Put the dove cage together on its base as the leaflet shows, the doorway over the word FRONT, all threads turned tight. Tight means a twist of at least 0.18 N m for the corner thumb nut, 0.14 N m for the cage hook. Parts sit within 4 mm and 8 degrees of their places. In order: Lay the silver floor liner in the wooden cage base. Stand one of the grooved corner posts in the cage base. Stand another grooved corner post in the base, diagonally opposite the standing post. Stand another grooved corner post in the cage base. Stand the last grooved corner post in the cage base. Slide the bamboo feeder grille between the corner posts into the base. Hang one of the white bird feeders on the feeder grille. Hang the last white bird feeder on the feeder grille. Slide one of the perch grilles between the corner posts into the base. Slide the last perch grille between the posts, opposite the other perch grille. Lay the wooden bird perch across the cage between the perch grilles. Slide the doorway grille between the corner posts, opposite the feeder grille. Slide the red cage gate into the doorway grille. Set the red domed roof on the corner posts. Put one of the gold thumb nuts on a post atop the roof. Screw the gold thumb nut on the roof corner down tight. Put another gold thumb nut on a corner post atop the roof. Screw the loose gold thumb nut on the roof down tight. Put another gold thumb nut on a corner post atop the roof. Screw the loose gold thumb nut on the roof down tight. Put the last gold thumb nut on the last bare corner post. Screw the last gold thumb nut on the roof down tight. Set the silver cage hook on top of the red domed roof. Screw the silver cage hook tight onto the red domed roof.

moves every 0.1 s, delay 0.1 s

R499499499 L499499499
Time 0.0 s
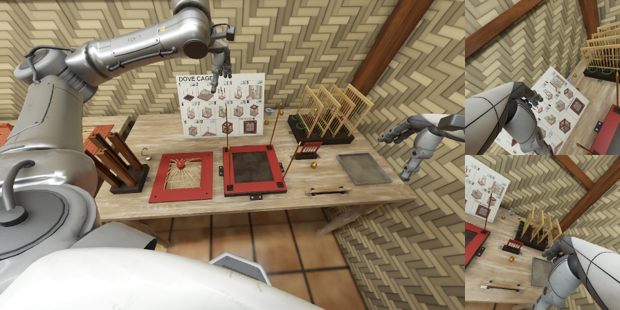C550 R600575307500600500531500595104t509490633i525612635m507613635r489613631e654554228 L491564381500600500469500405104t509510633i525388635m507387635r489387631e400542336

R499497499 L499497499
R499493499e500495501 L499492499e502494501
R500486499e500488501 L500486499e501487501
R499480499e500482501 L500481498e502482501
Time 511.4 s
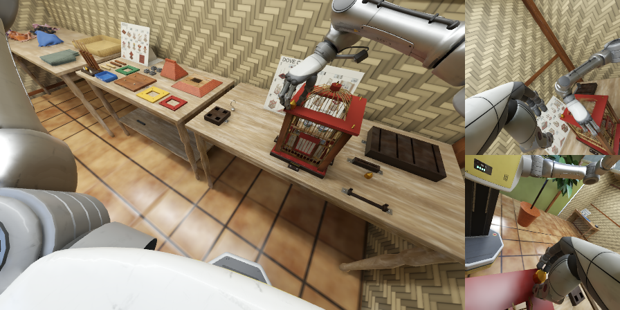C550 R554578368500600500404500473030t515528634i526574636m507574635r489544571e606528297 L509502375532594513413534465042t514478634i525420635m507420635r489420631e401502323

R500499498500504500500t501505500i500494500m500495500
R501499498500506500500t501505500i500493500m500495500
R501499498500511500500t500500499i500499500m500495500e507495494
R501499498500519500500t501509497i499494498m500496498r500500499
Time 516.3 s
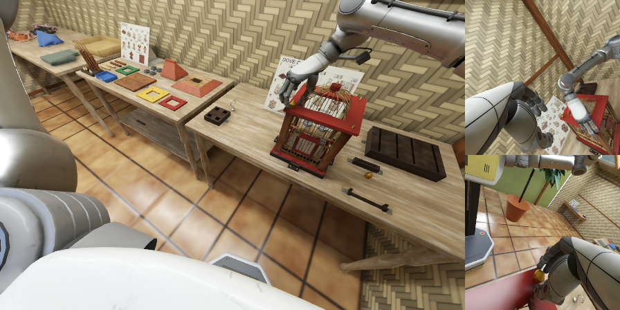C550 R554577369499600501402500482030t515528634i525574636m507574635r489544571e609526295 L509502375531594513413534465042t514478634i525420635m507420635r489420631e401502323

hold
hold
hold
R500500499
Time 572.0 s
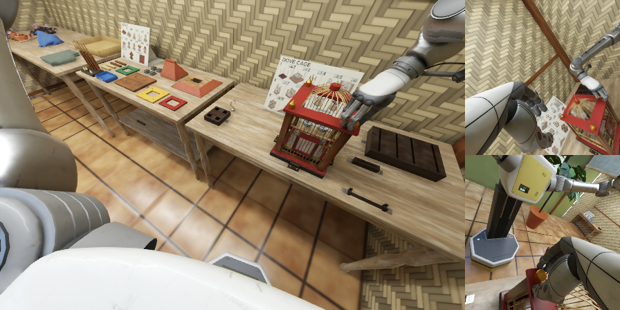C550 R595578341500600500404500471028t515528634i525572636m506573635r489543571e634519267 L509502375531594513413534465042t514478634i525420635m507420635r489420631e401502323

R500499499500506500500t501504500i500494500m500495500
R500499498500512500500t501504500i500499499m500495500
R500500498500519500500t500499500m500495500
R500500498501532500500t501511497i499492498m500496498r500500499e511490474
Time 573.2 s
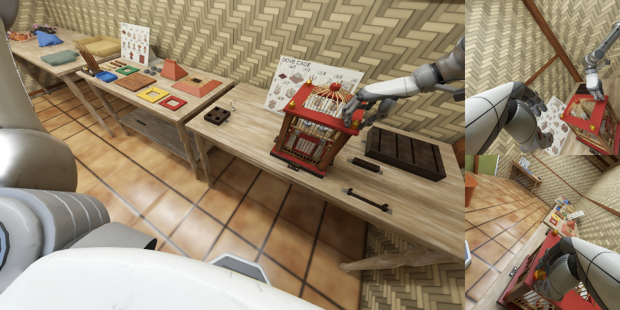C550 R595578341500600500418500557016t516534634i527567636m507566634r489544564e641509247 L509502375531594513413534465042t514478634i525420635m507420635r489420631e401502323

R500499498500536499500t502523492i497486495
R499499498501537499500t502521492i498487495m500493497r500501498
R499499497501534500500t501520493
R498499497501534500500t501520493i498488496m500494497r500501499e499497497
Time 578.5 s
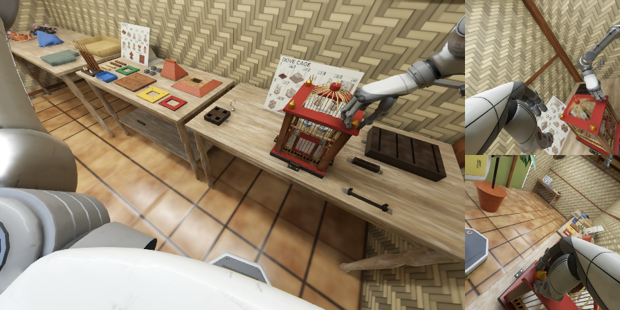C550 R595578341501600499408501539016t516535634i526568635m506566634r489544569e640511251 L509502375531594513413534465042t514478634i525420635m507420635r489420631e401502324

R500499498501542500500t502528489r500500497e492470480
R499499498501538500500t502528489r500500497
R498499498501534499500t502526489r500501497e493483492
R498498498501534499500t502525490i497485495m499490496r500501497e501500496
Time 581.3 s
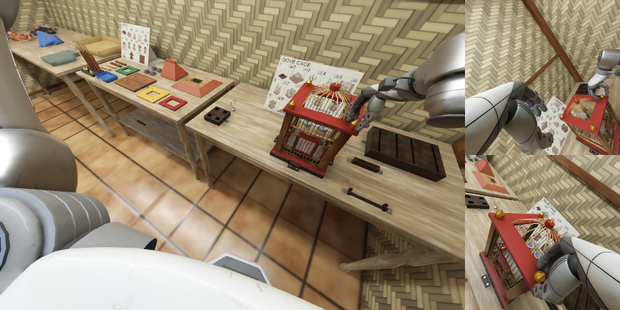C550 R595576340501600499505501600030t515528634i526574636m507575635r489543568e637499242 L509502375532594513413534465042t514478634i525420635m507420635r489420631e401502324

R500498500500464501500
R500498500500467501500
R500499499500466500500
R500499499500462500500
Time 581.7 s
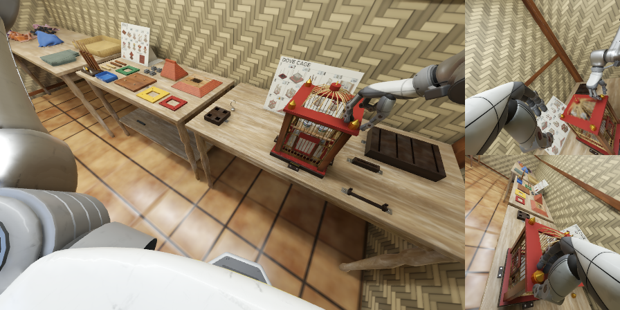C550 R596576341501600500452500587030t515528634i526574636m507574635r489543571e638499240 L509502375532594513413534465042t514478634i525420635m507420635r489420631e402502324

R500499499499457501500
R499499499499453501500e500529536
R498500499499451501500
R497501499498451501500e486521548
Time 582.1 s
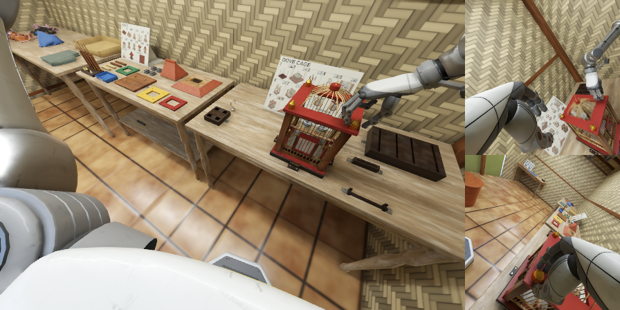C550 R596576341501600501409500542030t515528634i526574636m507574635r489543571e641510249 L509502375531594513413534465042t514478634i525420635m507420635r489420631e401502324

R498503499498456500500
R498504499499464500500
R499503499499478500500
R500501498498491499500
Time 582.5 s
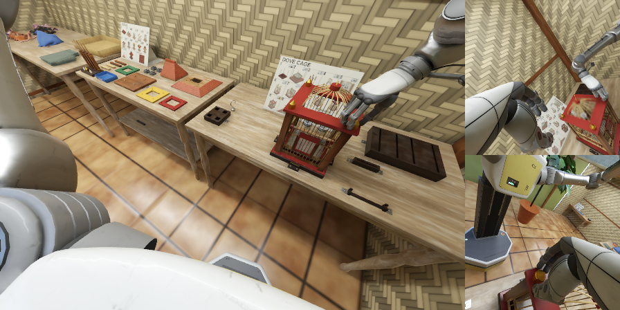C550 R595577341499600502402500478030t515528634i526574636m507574635r489543571e636518264 L509502375531594513413534465042t514478634i525420635m507420635r489420631e401502323

R500499498499498499500
hold
Ri500498500m500499500
Rt501503500i500495500m500495500
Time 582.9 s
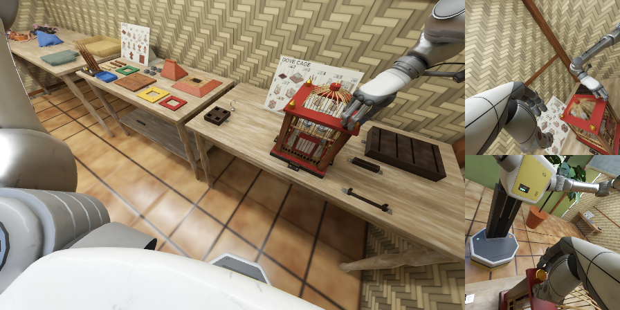C550 R595578341500600501404500471030t515528634i526574636m507574635r489543571e635519267 L509502375531594513413534465042t514478634i525420635m507420635r489420631e401502323

R499500499500502500500t501507501i500494500
R500500498500504500500t501509501i500494500m500495500
R500499498500505500500t501504500i500494500m500495500
R500499498500506500500t500504499i500497499m500498499e500497498
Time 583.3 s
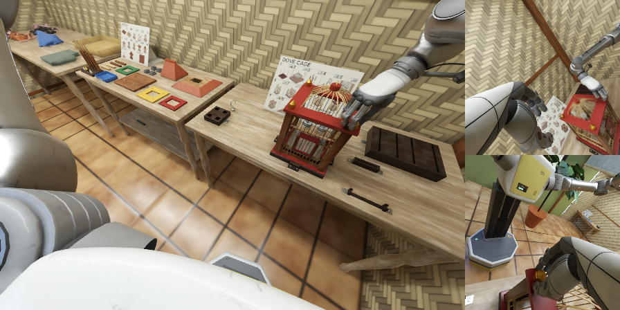C550 R595578341500600501404500474021t515532635i526569636m507569636r489543571e635519266 L509502375531594513413534465042t514478634i525420635m507420635r489420631e401502323

R500500498500506500500t501515495i498492497m500493497r500500498
R500499499500507500500t503525491i498489496m499489495r500500497
R500499499500507500500t502524491i498489496m499489495r500500497
R500499499500506500500t502523492i498488496m499488495r500500497
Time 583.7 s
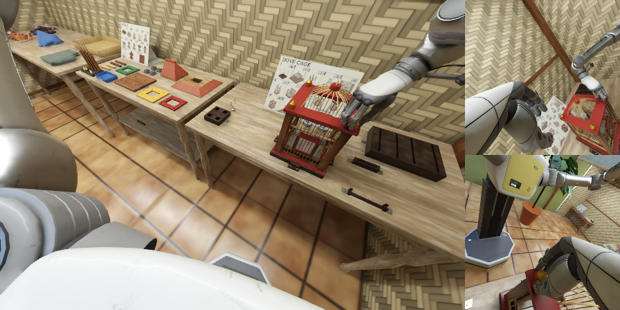C550 R595578341500600500402500483017t516534634i526567635m507568635r489543569e636517264 L509502375531594513413534465042t514478634i525420635m507420635r489420631e401502323

R500499499500507500500t502523492r500500497
R500499498500521500500t502523492i498487496r500500497
R500499498501539500500t502523492r500501497e511486469
R500499497501547500500t502522492i497488496r500501497
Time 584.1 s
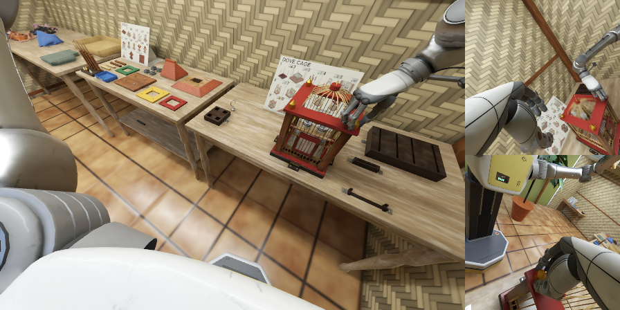C550 R595578341500600500400500501016t516535634i527567635m506567635r489543565e638516260 L509502375532594513413534465042t514478634i525420635m507420635r489420631e401502323

R500499497501549500500t502522492m500491496r500501497e505476465
R500499498501547500500t501521493r500501498
R500499499501543500500t501520493r500501498
R500499499501538500500t501520493r500501499e489471487
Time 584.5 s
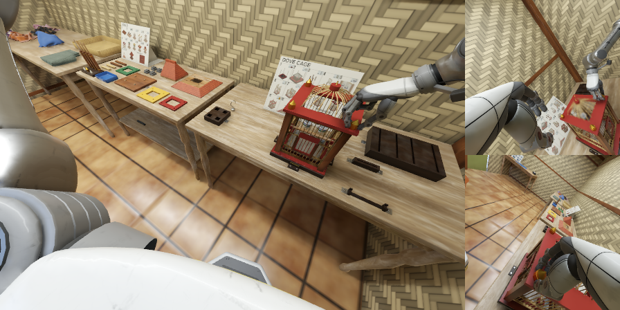C550 R596578341501600500425501566016t516535634i526567636m506567635r489545561e640506245 L509502375531594513413534465042t514478634i525420635m507420635r489420631e401502324

R499499499501535500500t501520493r500501499e490478493
R498499498501534500500t501520493m501491497e498495496
R499499498501535500500t501520493i498489496m501492497
R499499498500540500500t501520493
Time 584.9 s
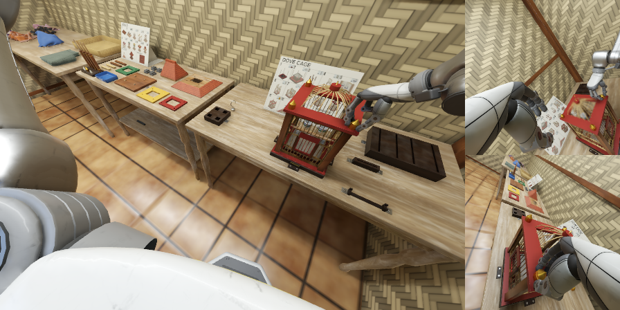C550 R596578340500600500471501596016t516535634i526567636m506567635r489546560e638498240 L509502375531594513413534465042t514478634i525420635m507420635r489420631e402502324

R498499499500546500500t501519493
R498499500500549499500t501519493
R498499500500549499500t501519493e476486537
R498498500500544499500t501520493i497488496m500491496
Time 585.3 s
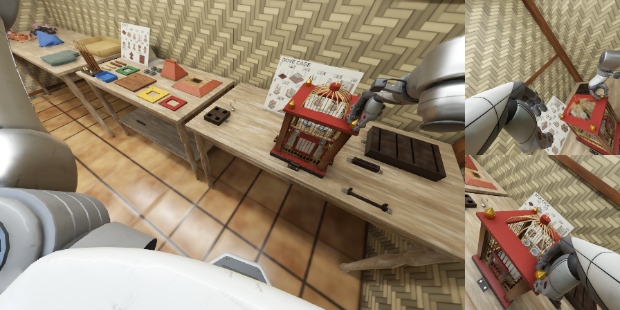C550 R595578340500600500536500593016t516535634i527567635m507567635r489546560e635498247 L509502375531594513413534465042t514478634i525420635m507420635r489420631e401502324

R499498500500537499500t501521493
R499498500500524499500t501521493e480491523
Rt501522492
R499498499499502500500t501521492
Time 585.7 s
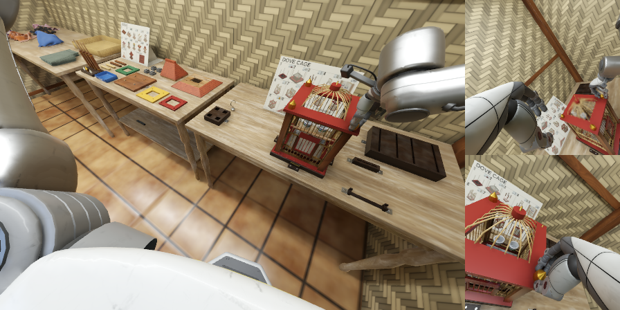C550 R595578340500600500578499562016t516535634i527566635m507567635r489546560e626492258 L509502375531594513413534465042t514478634i525420635m507420635r489420631e402502324

Rt501521493
Rt501521493
Rt501519494i497489497
Rt500509498i499495499m500496499
R499498500500499500500t500499500i500500499m500501500
R499499499500497500500i500501500
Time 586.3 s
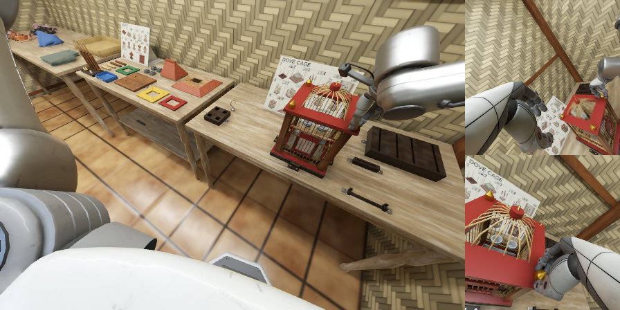C550 R595578340500600500580500561016t516534634i527567636m507567635r489546560e625492259 L509502375531594513413534465042t514478634i525420635m507420635r489420631e401502324

R500499499500494500500
R500498499500490500500t500500499i500501500m500500499
R500496499500484500500t500499500i500502500m500501500
R500495498500472500500t499495500i500505500m500505500r500499502
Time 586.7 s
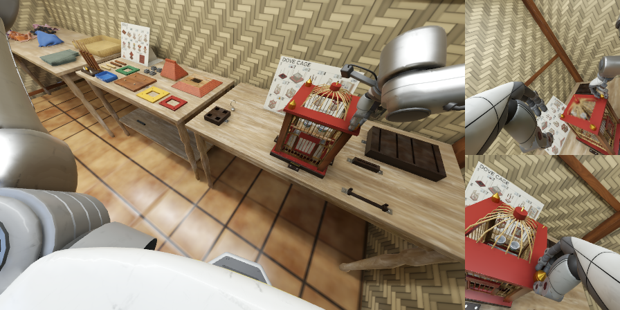C550 R595577341501600500571500570021t516532634i527568635m507570635r489546560e628493255 L509502375532594513413534465042t514478634i525420635m507420635r489420631e402502324

R501496498500459500500t499494500i499505500m500506500r500499505e523512470
R502497498500453501500t499496500m500503500r500499506e522512468
R501498497500452501500t500499500r500499506
R501499498500454501500m500499500r500499505
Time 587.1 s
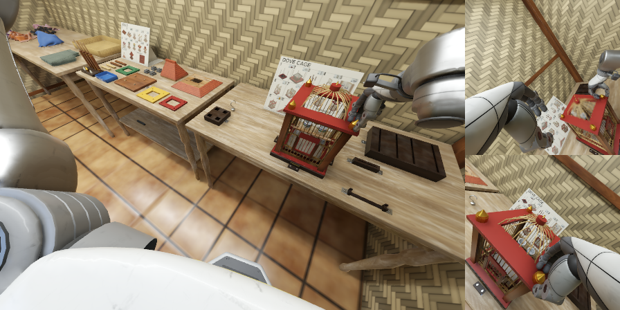C550 R595577341501600499528500596031t515527634i526573635m507575635r489545565e635497245 L509502375532594513413534465042t514478634i525420635m507420635r489420631e401502324

R501499499501458501500t500501500r500499504
R501498500501463501500r500499503
R501498500500467501500
R500499500500466501500
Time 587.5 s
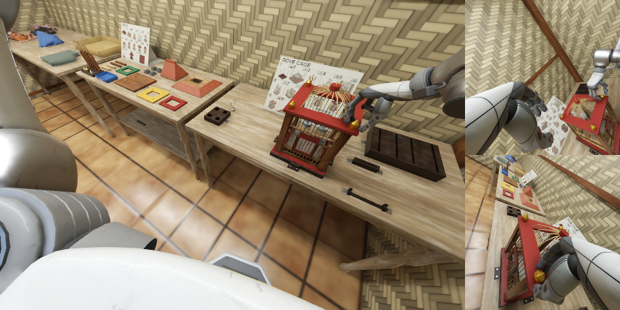C550 R595577340501600500465500594030t515527634i526574635m507574635r489544570e638499239 L509502375531594513413534465042t514478634i525420635m507420635r489420631e401502324

R499499499500463500500
R499499499499459500500
R499499499499454501500e500527534
R498500499499451501500
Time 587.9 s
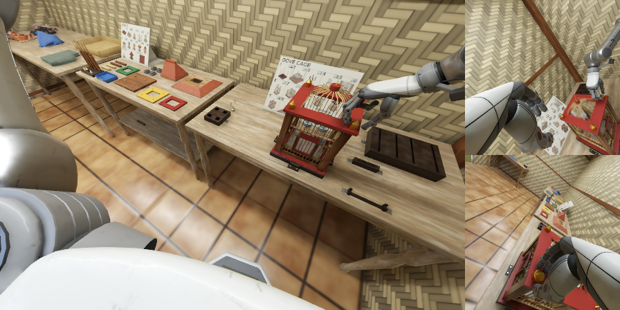C550 R596576341502600501421501561030t515528634i526574635m507574635r489543571e641507245 L509502375531594513413534465042t514478634i525420635m507420635r489420631e401502324

R498500500499450501500e488523546
R498502499498455501500
R498504499498462500500
R499504499498474499500
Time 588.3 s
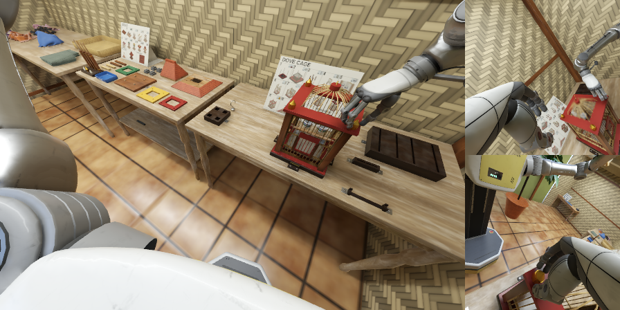C550 R595577341499600502400500494030t515528634i526574635m507574635r489543571e638516260 L509502375531594513413534465042t514478634i525420635m507420635r489420631e401502323

hold
R499499498499498500500
hold
R500500498i499499500
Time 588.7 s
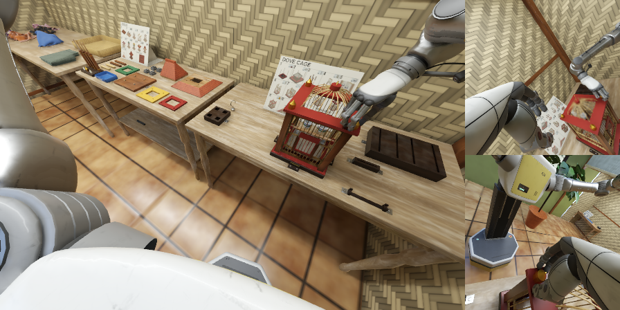C550 R595578341499600501404500471030t515528634i526574635m507574635r489543571e635519267 L509502375531594513413534465042t514478634i525420635m507420635r489420631e401502323

Rt501504500i499496500m500496500e497498503
R500499499500501499500t501505500i500495500m500493500
R499499499500503499500i500495500m500495500
R500499498500505500500t501504500i500495500m500495500
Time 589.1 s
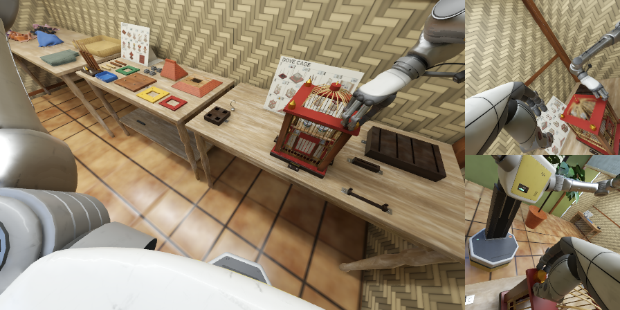C550 R595578341500600500404500472023t515531634i525570636m507570635r489543571e634518267 L509502375531594513413534465042t514478634i525420635m507420635r489420631e401502323

R500499498500509500500t500499500i500497500m500498500
R500500498500515500500t501512496i499494498m500494497r500500499
R500499498500527500500t502524492i498489496m499489495r500500497
R500499499501540500500t503530488i498487495m499486493e512487468
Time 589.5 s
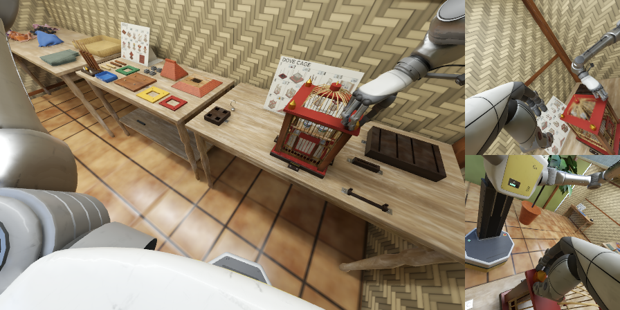C550 R595578341500600500401500486019t515532634i526567636m507568636r489543571e636517263 L509502375532594513413534465042t514478634i525420635m507420635r489420631e401502323

R501499498501547500500t503530488i498487495r500500497
R500498498501549500500t503530488i498486495m499485493r500500497e506477464
R500499499501547500500t503529488m499484493r500500497
R500499499502544500500t503529488i497486495r500500497
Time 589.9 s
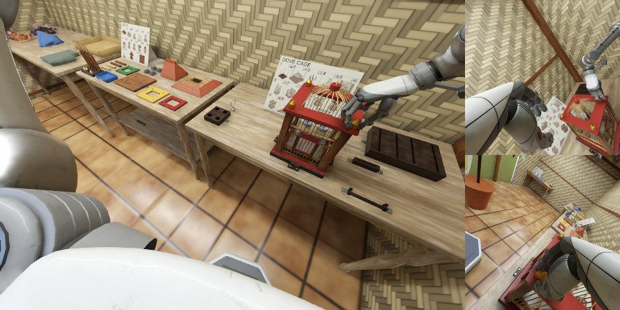C550 R595578341501600499413501550016t516534633i526566635m506568635r489543567e641509249 L509502375531594513413534465042t514478634i525420635m507420635r489420631e401502324

R500499499502540500500t503528489i497487495r500501497e489469484
R500498499501535500500t502527490m500485494r500501497
R499498498501534500500t502526490i497487496m500486494r500501497e497492495
R499498498501535500500t502526491i497488496r500501498
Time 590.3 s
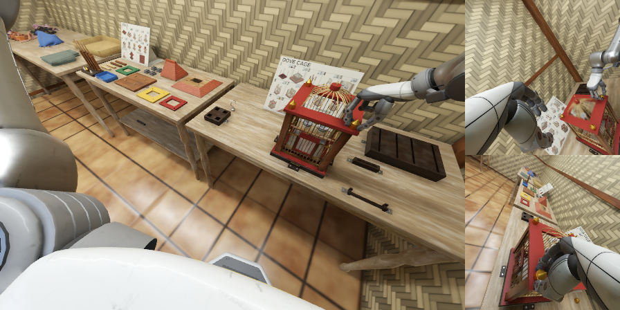C550 R596578341500600499457501590016t516534634i526566635m506567635r489544563e637497241 L509502375531594513413534465042t514478634i525420635m507420635r489420631e402502324

R499499498501539500500t502524491m500487494
R499499498501544499500t501523492i498488496r500502499
R499499499500547499500t501522492
R499499499500549500500t501522492i498488496e478487535
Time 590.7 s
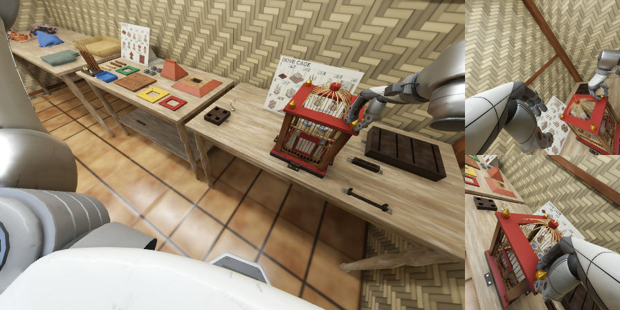C550 R595578340500600500515500599017t516535634i526567635m506568635r489546561e637498243 L509502375531594513413534465042t514478634i525420635m507420635r489420631e401502324

R499498499500546499500t501522492i498489496
R499498499500539499500t501522492
R499498499499527499500t501522492
R499498498499512499500t501522492
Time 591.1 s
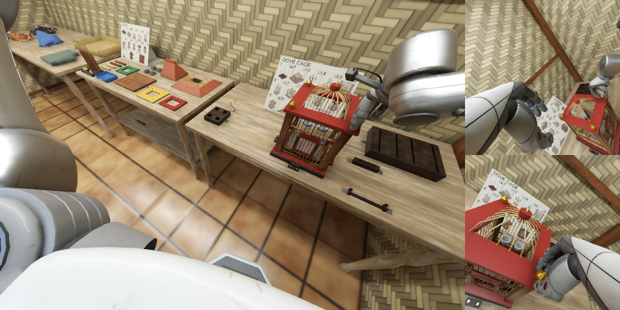C550 R595578340499600501573500569017t516534634i526566635m506568635r489547560e628493256 L509502375531594513413534465042t514478634i525420635m507420635r489420631e402502323

Rt501523492
R500498498t501523492
Rt501523492i498488496
Rt500512496i499494498m500493497
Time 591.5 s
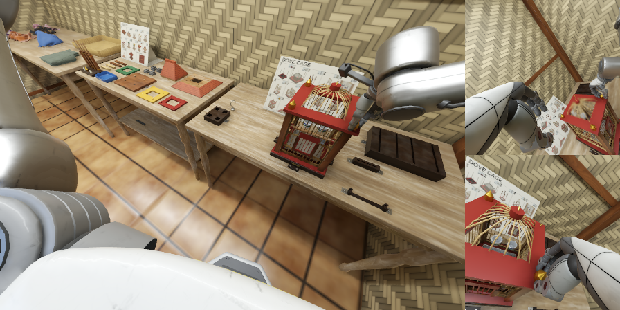C550 R595578340500600500580500560017t516534634i526567635m506568635r489547560e625492259 L509502375531594513413534465042t514478634i525420635m507420635r489420631e401502323

R500498498500499500500t500501500i499500500m500499500
R500498498500497500500t500499500i500501500m500501500
R500499498500495500500
R500498498500491500500i500501500m500501500e503501495
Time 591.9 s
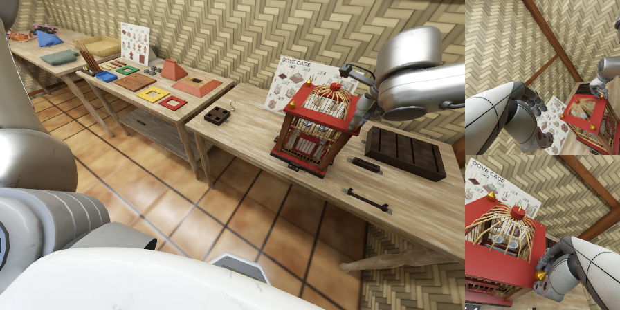C550 R595578340500600500578500563020t516532634i526569636m506569636r489547560e626492258 L509502375532594513413534465042t514478634i525420635m507420635r489420631e401502323

R500496499500486500500t500499500
R500495499500475500500t499495500i500504500m500505500
R500496498500462500500t499495500i500504500r500498505
R501497497500454501500m500503500r500497507e523514467
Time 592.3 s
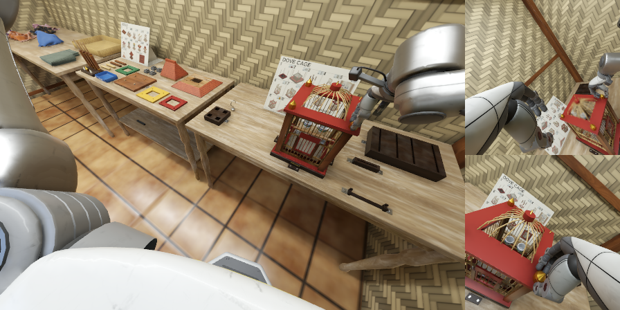C550 R595577341501600499555500583026t515529634i526571636m506573636r489547560e630494253 L509502375532594513413534465042t514478634i525420635m507420635r489420631e402502324

R502498498500451501500t500499500r500497507
R502498499501453501500r500499506
R501499499501458501500e505501489
R500499499500463501500
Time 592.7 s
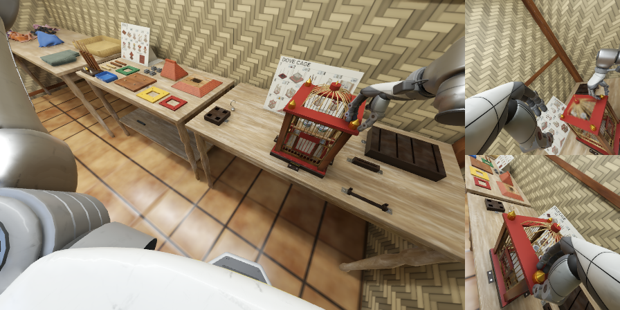C550 R595576340501600499488501599030t515527634i526573636m506574636r489543570e638498241 L509502375531594513413534465042t514478634i525420635m507420635r489420631e401502324

R500498500500466501500r500500501
R500498500500466501500
R500499499500465501500
R500500499500461501500
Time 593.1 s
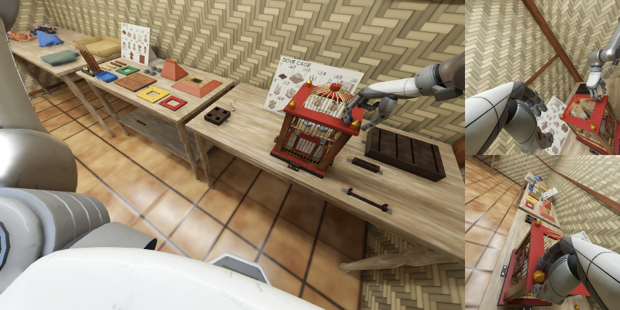C550 R596576341501600500439501580030t515527634i526574636m506574636r489543571e639500241 L509502375532594513413534465042t514478634i525420635m507420635r489420631e402502324

R499499499499455501500
R498499499499452500500e496526539
R498501500499451500500
R498502500498454501500e485520545
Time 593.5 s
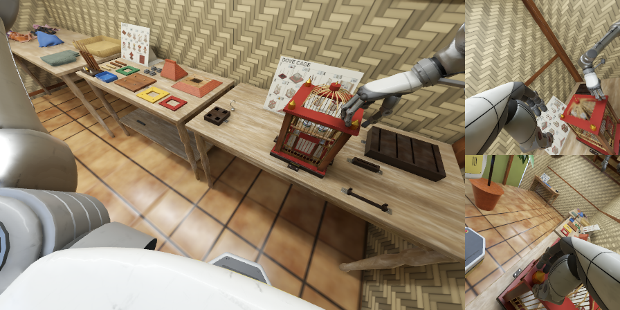C550 R596576341501600502403500524030t515527634i526574636m506574636r489543571e640511251 L509502375531594513413534465042t514478634i525420635m507420635r489420631e401502324

R499504499498461501500
R499503499499472500500
R499502498499486499500
hold
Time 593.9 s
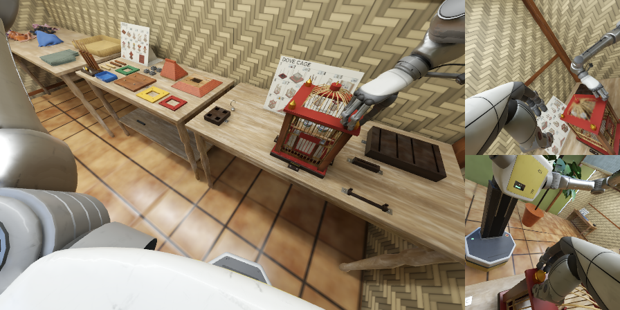C550 R595578341499600501403499474030t515527634i526574636m506574636r489543571e636518265 L509502375531594513413534465042t514478634i525420635m507420635r489420631e401502323

hold
hold
R500499499499501500500t500503500i499496499m500496499
R500499499500502500500t501506501i499492500m500492500
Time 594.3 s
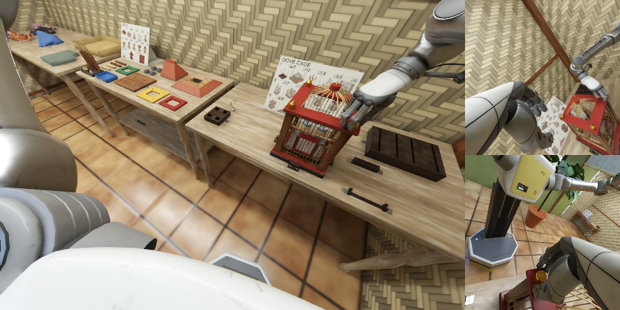C550 R595578341500600501404500473030t515527634i526573636m506574636r489543571e635519267 L509502375531594513413534465042t514478634i525420635m507420635r489420631e401502324

R499499499500504500500t501509500i500490500m500490500
R500499498500506500500t501505500i500496500m500495500
R500499498500511500500m500499499e502495493
R500500498500519500500t501514496i498493498m500494497r500500499
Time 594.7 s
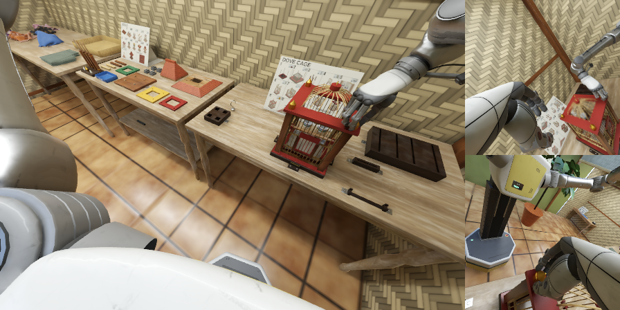C550 R595578341500600500402500480019t515532635i526567636m507567636r489543571e636518265 L509502375532594513413534465042t514478634i525420635m507420635r489420631e401502323

R500499498500532500500t503525491i498488496m500489495r500500497
R501499498501543500500t503531487i497485494m499486493e512485466
R500499497501548500500t503529488m499487494r500500497
R500499497501549500500t503528489i497484494r500500497
